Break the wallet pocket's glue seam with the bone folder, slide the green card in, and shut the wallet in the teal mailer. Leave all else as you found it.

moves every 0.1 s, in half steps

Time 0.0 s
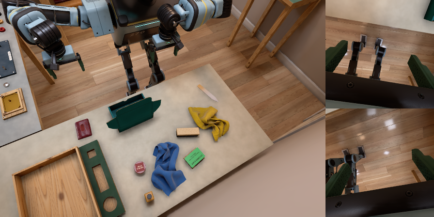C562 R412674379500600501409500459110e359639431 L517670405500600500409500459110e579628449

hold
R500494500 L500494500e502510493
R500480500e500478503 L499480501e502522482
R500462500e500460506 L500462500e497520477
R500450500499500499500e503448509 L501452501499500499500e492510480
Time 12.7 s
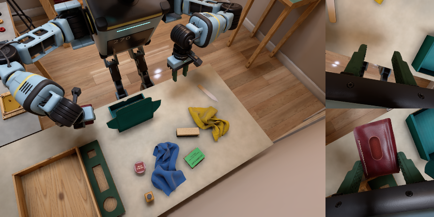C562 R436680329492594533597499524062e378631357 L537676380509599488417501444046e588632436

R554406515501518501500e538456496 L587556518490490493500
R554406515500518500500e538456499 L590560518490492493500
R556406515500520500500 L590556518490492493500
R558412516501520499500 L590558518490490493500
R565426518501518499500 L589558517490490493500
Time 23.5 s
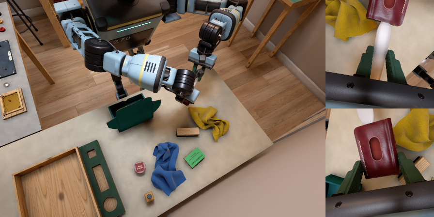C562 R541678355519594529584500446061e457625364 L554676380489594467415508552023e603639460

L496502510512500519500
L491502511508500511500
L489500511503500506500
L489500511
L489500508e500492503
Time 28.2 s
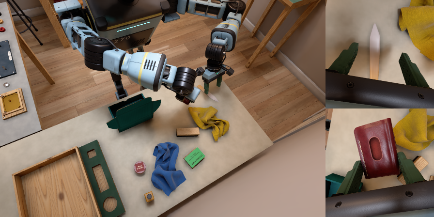C562 R541675355519594529584499446061e457624364 L583700382518594470414500449075e606648468

L506444460497552500500
L508456453497556500500
L509464446499558499500
R500500500 L511478442499558499500
L512490438497558500500e488498459
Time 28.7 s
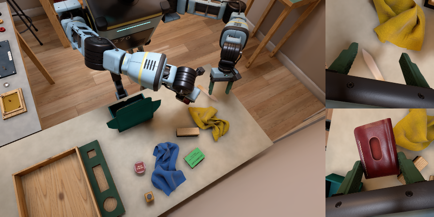C562 R541675355519594529584500446061e457624364 L585690368500593464400500498075e605646464

L515498435499558501500e484500452
L514500434497558500500
L512506435497558500500
L512510438497556500500
L511514445497552500500
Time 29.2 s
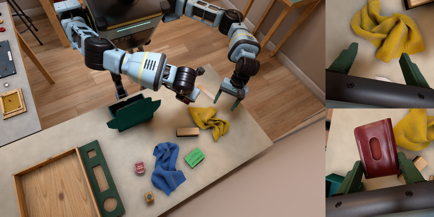C562 R541675355519594529584500446061e457624364 L588691351481592467413499549075e598648448

L511514453497544500500
L509510466497530500500
L506506480499518499500
L503504492499510499500
hold
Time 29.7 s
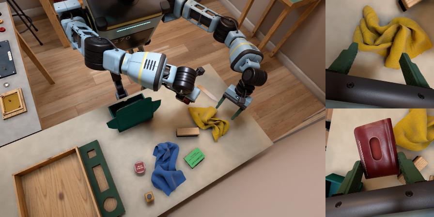C562 R541675355519594529584499446061e457624364 L590694344474592470425500566075e591650436

hold
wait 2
B501500499
B508496489
B521489471
B533482456
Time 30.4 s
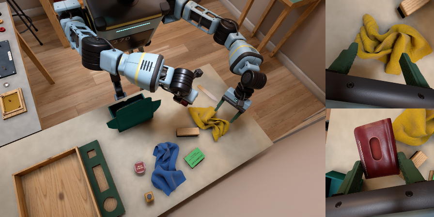C562 R537674349520594527582499443061e453623360 L586693337473592470427501569075e590650427

L496506487503500500500 B539478449
B536480454
B524487469
B509495487
hold
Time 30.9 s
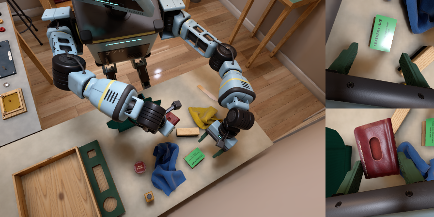C562 R517675320524594526574500432061e437624345 L564694301470592476437499578075e580650392

hold
hold
hold
hold
hold
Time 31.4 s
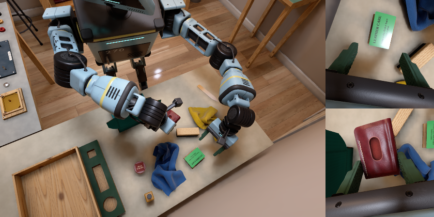C562 R518675322524594525574500433061e437624346 L565694303470592476437500578075e581650394

hold
hold
hold
R490506493500506500500 L500508500
R479512484500512500500 L501518501
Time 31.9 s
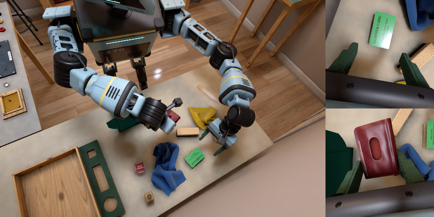C562 R517675322524594525573500432061e436624345 L565694303470592475437500578075e581650394

R462522467500522500500 L501526501
R447534454500530500500 L500530500
R431542444500538500500e428500478 L500526500
R425546437500542500500e427500482 L500522500
R429542441500540500500e437506484 L501512501
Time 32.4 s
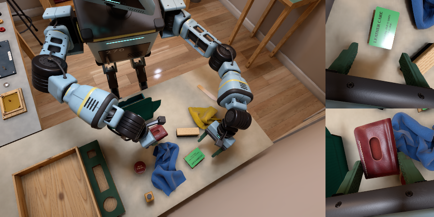C562 R502684309530594517550499413061e420624340 L565701303469592475437500578075e581654394

R437538450500534500500e448504489
R457526464500526500500
R472516477500516500500
R486508488500508500500
hold
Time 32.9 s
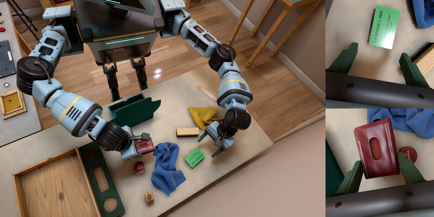C562 R491691301533594510531500405061e411625339 L565701304470592475437500578075e581654394

hold
hold
L497510500
L493520498
L490534496501502499500
L487540493
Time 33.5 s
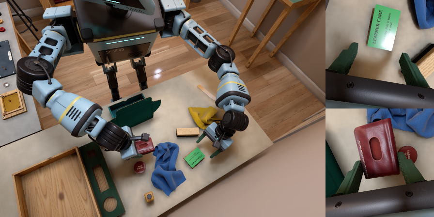C562 R491691301533594510530500405061e411625339 L564705303470592476437500578075e581656394

L487542493
L490534493
L492526494
L494514497
L497508497
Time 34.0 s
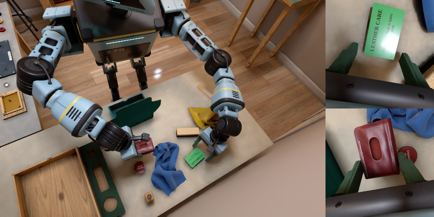C562 R491691301533594510530500405061e411625339 L561713302470592476438500578075e578660392

hold
L500500500
L501500501499500499476
hold
L500500500
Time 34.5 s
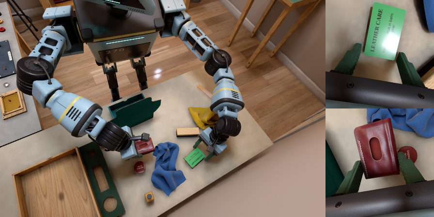C562 R491691301533594510531500405061e411625339 L561714302470592476438501578057e578660392

hold
hold
hold
L500488500
L499474501
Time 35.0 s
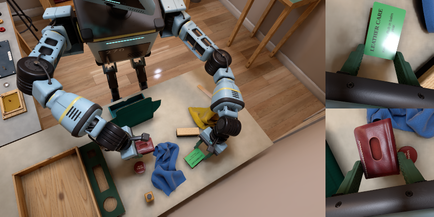C562 R491691301533594510530500405061e411625339 L561712302470592476438501578053e578660392

L496456501500502500500e504474501
L490442504501506501500e501468501
L474436514501516501500e503466500
L453436523501526499500
R500500500 L432444536501538499500
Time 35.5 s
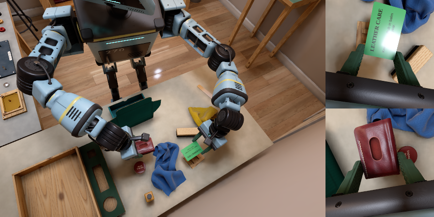C562 R491691301533594510530500405061e411625339 L554697305467593481450500586053e579652392

L416454540501546499500
L415466533501544499500
L419476523501536499500
L432486510501522501500
L446492499501510501500
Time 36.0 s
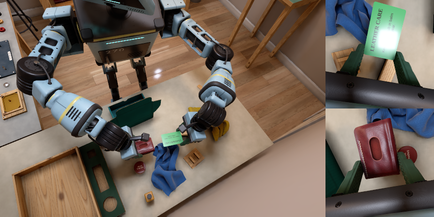C562 R491691301533594510530500405061e411625339 L533690312464593493479500598053e576649390

L466498494500504500500
L480500494
L492500497
hold
L500500500
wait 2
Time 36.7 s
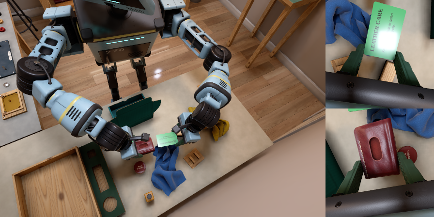C562 R491691301533594510531500405061e411625339 L529689311464593493480500598053e573649388

L497502497500502500500
L496504493501504501500
L489504489501506501500e480492486
L485504487500506500500
L485504487500506500500
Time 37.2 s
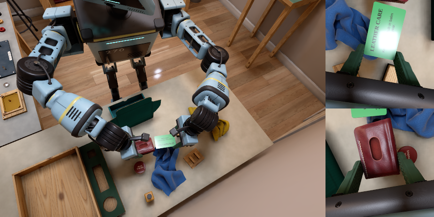C562 R491691301533594510530500405061e411625339 L527690309463593495484499599053e570649385

L485506490
L486506494500498500500
L489504497500494500500
L490502501500490500500
L487500504500488500500
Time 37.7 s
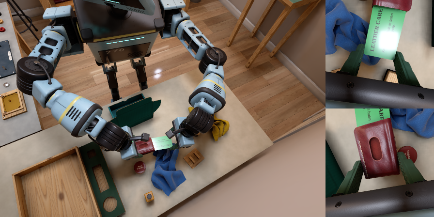C562 R491691301533594510530500405061e411625339 L523691308463593494480499598053e567649384

L487500507500486500500
L489500505500486500500
L491500503499490499500
L494500503500494500500
L496500501
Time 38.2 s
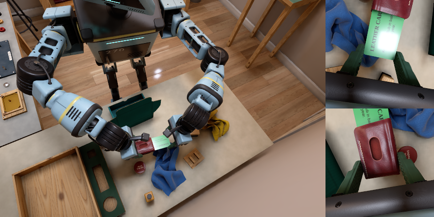C562 R491691301533594510530500405061e411625339 L521691309464593490471499596053e570649385

hold
hold
hold
L496500499
L489500497
L479500493
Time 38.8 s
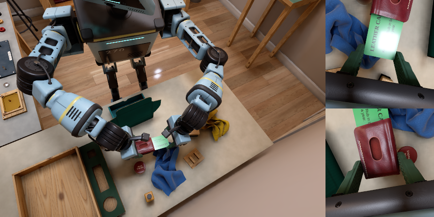C562 R492691301533594510530500405061e411625339 L519691308464593490471499596053e569649385

L472500491
L469500491
L469500491
L472500491
L476500493
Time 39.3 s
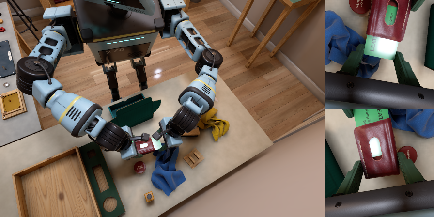C562 R491691301533594510530500405061e411625339 L511691306464593490471499596053e563649382

L483500494
L489500497499500499510
L496500499
hold
hold
hold
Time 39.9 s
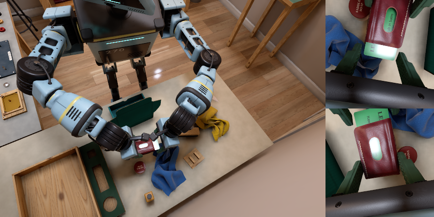C562 R492691301533594510531500405061e411625339 L509691305465593490471500596063e561649381

L504500501
L511500503
L520500506
L525500509501500499500e517494509
L521500507503500494500e508488506
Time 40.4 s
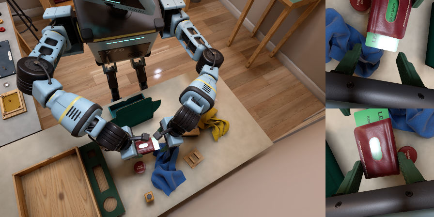C562 R492691301533594510530500405061e411625339 L513691307465593490471499596063e564649382

L515500504503500489466
L508502503507500479500
L501504501510500470500
L492502500509502469500
L486502497507500473500
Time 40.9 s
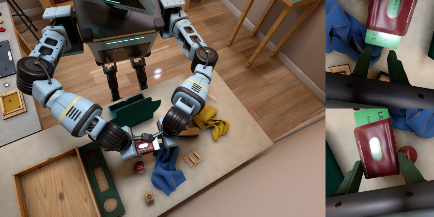C562 R491691301533594510530500405061e411625339 L514692307487599497472499596029e557644379

L479500493506500483500
L473500493
L476502493
L480500494
L486500497
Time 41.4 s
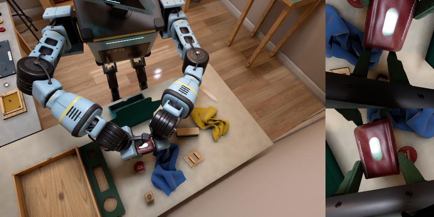C562 R492691301533594510531500405061e411625339 L508692305492600499472499596029e547643376

L492500497
hold
L497500500500500500500
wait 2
R504492504500506500500 L504500501
R507482507500516500500e490490504 L513500504
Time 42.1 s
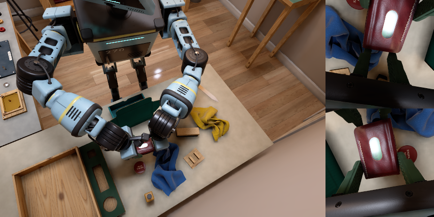C562 R491691301532594510529500404061e411625339 L508692305492600499471499596029e546643375

R510464513501530499500e486480505 L527500507
R511452517501540499500 L541496510500500503500
R515442521500548500500 L554488515497500508500e563494525
R517436526500554503500e500444525 L563482516494500514500e579496532
R517430526501558501500e500452523 L572470517493498524500e587502541
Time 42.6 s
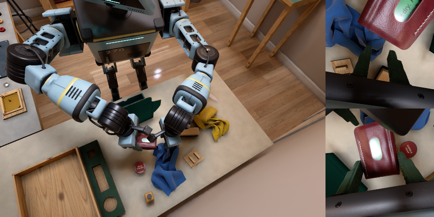C562 R495678306533594497491500400061e409614343 L519690308486599497471499596029e559643380

R515432524500560500500e503458523 L573462515490498532500e588508548
R515432524500560500500e507464521 L576454515488498537500
R514434526501558501500e512472519 L576454515487500538500
R514434526501558499500e518472519 L569456511488500534500
R514434526501560499500e524480516 L558462511490500530500
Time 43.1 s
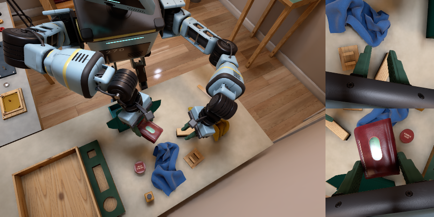C562 R499659312526594480440499420061e411604349 L539678312456589486470500595029e580645393

R511434526501560501500e530488513 L539474509494500523500
R511436526501558501500e535494510 L527482505497498514500
R511440523500554500500e537496509 L513492502
R508450520500546500500e534498509 L503498500499500501500
R505462514500532500500e527494510
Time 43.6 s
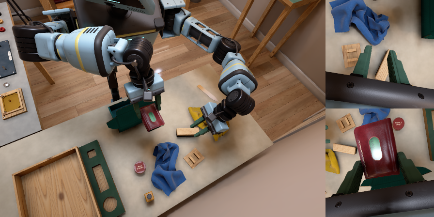C562 R502643319512594470409499459061e420602352 L546674313446582483470500595029e584647397

R504476510500520500500
R501488504500512500500 L500500500
hold
hold
R500500500
B499500500
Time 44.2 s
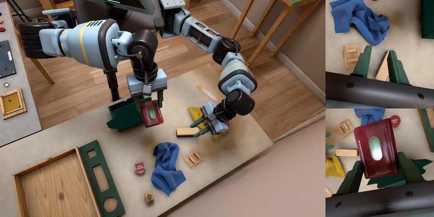C562 R502640320509595469405499469061e423601353 L546674313446582483470500595029e584647397

B495497503
B488490507
B480483513
B473476517
B466471521
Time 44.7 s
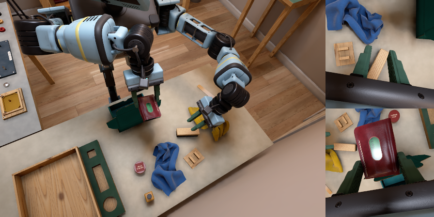C562 R499640327510595469406499465061e418601357 L542674321447582481466500594029e577647407

B462468523
B460466525
B460465525
B461466525
B463469523
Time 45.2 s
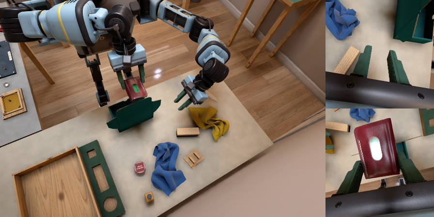C562 R485639345513595470410499457061e402601368 L529674344449582476458500591029e557647432

B468474520
B475479516
B482485512
B491492506
hold
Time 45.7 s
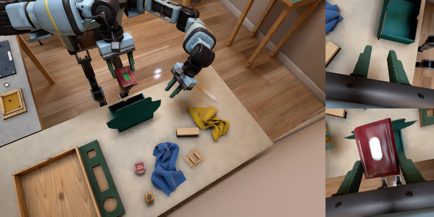C562 R477639356515594471412499452061e393601374 L521674357450583473453500588029e545647446

hold
hold
hold
hold
hold
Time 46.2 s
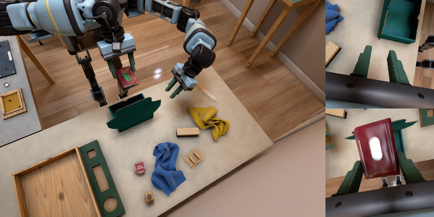C562 R478639355515595471412499452061e394601373 L522674356450583473453500588029e545647446

hold
hold
hold
R493510504 L496494499
R486522508 L492490497
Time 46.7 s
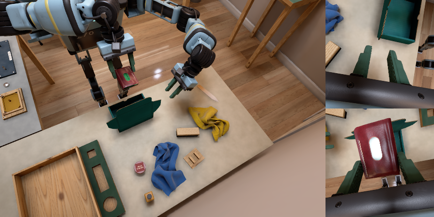C562 R477640355515594471412499452061e393601373 L522674356450582473453500588029e545647445

R476542515 L485494496
R466558522 L479500493
R456572529e455510477 L479510490
R451580530e454510478 L482516490
R457586525e464518477 L486516494
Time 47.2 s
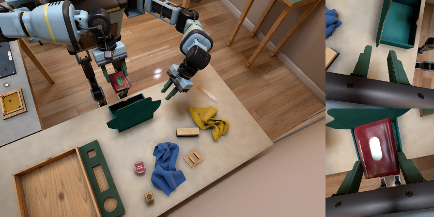C562 R467657362515594470412499452061e383604367 L517675354450583474453500588029e543647444

R471588517e482524479 L490512496
R491590503e500532480
R511588489e519538482
R530588476e534544484
R541586468e544548488
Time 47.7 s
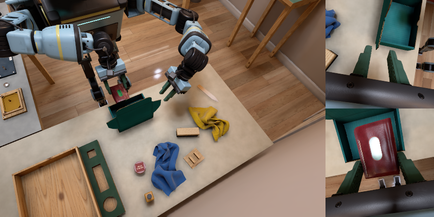C562 R467681361514595471412499452061e385613362 L515676353450582473453500588029e543648443

R541578468e541548491
R537566472e535544493
R527546479e528530498
R516530487e516518499
R507514493
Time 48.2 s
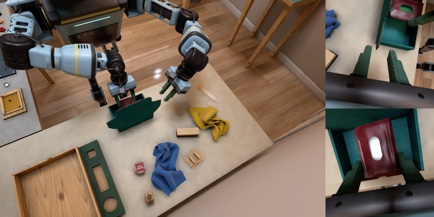C562 R475696355515595471412499452061e394623361 L515676353450582473453500588029e543648443

hold
hold
hold
R503508500
R507520499501500499500
R509538497
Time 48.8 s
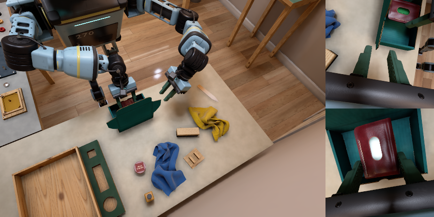C562 R476699354515595471412499452061e395624360 L515676353450582473453500588029e543648443

R507550499500498500500
R506558500
R503556500e513524499
R500548500
R500534500
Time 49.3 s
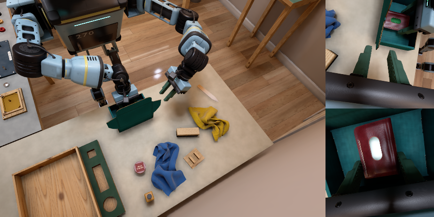C562 R477713354515595471413499451061e398632360 L515676353450582473453500588029e543648443

R500522500
R500510500
hold
R499502501500500500518
hold
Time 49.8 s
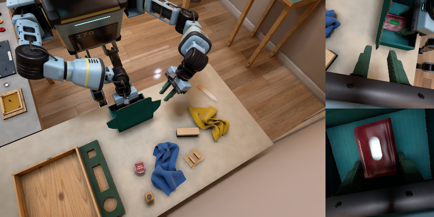C562 R477716354515594471413499451065e398634360 L515676353450582473453500588029e543648443

R500502500
hold
hold
hold
R500490500
R500476500
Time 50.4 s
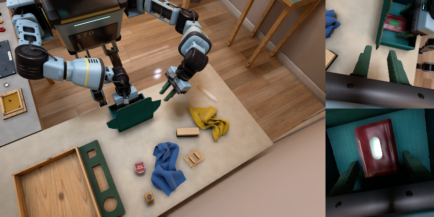C562 R477715354515594471413499452079e398633359 L515676353450582473453500588029e543648443

R500458500
R497442500500498500500
R490426498500490500500e473458501
R483416497500482500460e462450501
R472414497500470500460
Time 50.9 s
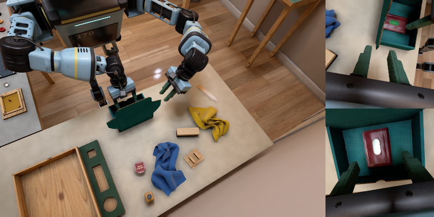C562 R475696354518594473418499443070e392624360 L516676353450582473453500588029e543648443

R462414495500458500460
R453418492500450500465
R451418492500446500500
R449420494499444499500e418484496
R448420492499442499500
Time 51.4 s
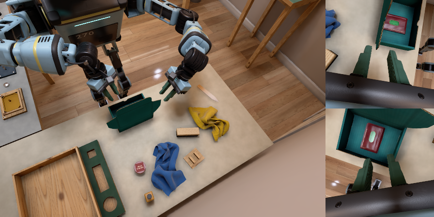C562 R462674352530594484454500411027e370618357 L515676353450582474453500588029e543648443

R452426485500442500500 L500500500
R461440474499444501500
R477458456499444501500
R488474439500442500500
R500492422500442500500e523528489
